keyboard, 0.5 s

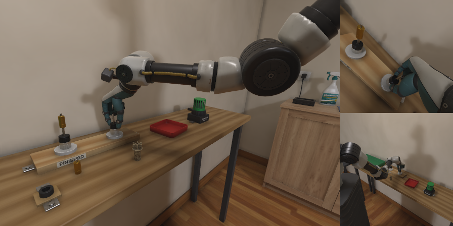R -182 201 528, 0 100 0, -86 0 51, 14, tips 15 27 125, 15 68 126, 6 44 70, -10 41 62, -22 41 56. Base. Camera 1068, 1 28 96, 100 -4 0

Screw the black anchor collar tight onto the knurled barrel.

> x8 thumb -17 9 0 index 17 -8 0
